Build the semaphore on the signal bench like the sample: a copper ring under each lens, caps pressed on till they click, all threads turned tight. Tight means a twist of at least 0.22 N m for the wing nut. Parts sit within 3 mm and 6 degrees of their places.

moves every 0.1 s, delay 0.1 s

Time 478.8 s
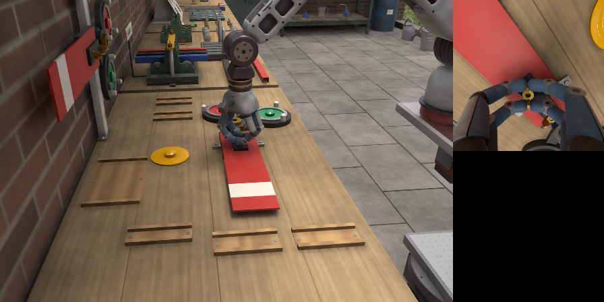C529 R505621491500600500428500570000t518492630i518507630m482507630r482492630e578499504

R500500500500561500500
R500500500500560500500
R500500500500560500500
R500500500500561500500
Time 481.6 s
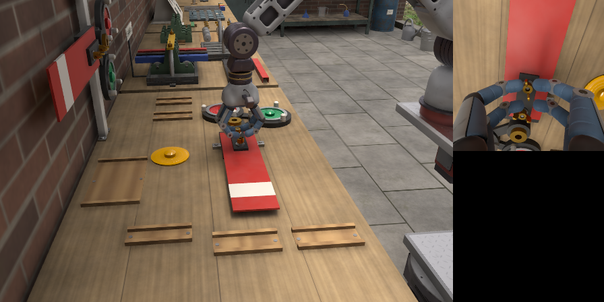C529 R505616491499600500408499461013t518485630i518515630m482515631r482485630e580497504

R500500500
hold
R500501500t500503500i500498500m500498500r500502500
R500507500500503500500t500506500i500495500m500495500r500505500
R500513501500506500500
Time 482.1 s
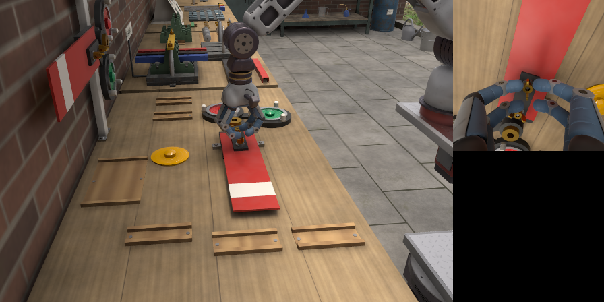C529 R505617491499600500409499459008t518488630i518513630m482513631r482487630e579497504

R500512501500510499500t500504500i500495500m500495500r500505500
R500507500500515500500t500498500i500495500m500495500r500505500
R500503500500532500500i500495500m500495500r500505500
R500502500500550500500t500501500i500498499m500498499r500502499
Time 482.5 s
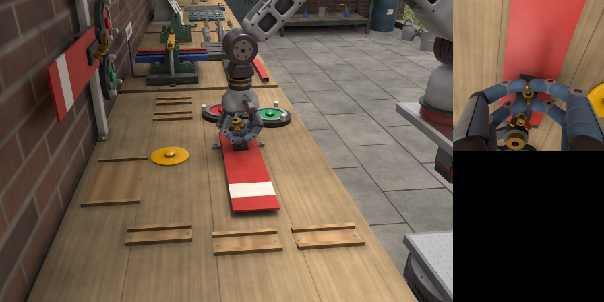C529 R505620491500600500403500475002t518489630i518508631m482508631r482491631e578499504

R500502500500561500500t500507497i500494495m500492495r500507495
R500502500500563500500t500510494i500489491m500487490r500512491
R500501500500563500500t500510494i500487491m500485490r500514491
R500501499501563500500r500514491
